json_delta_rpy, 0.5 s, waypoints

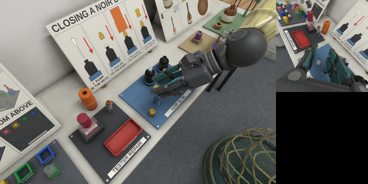R 470 543 129, 35 67 -66, 88 -47 0, 37. Base. Camera 241 729 524, 51 -23 -83, -44 -90 -2

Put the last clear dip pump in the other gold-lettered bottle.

{"arm": {"position": {"x": -0.5, "y": 0.3, "z": -22.6}, "grip": 0.21}}
